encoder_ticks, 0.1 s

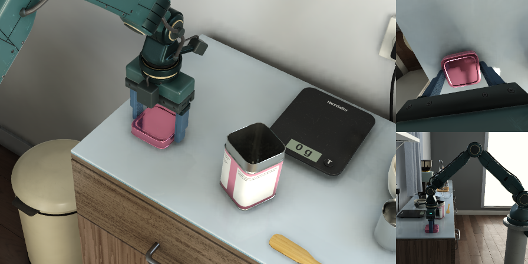R joints 3 44 96 0 41 -3, 500 -30 16, 0 0 -100, 0 -100 0, 81. Camera -175 -497 850, 60 34 -72, 55 -83 7
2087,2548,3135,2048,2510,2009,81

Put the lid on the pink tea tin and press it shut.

2092,2509,3131,2051,2549,2017,64
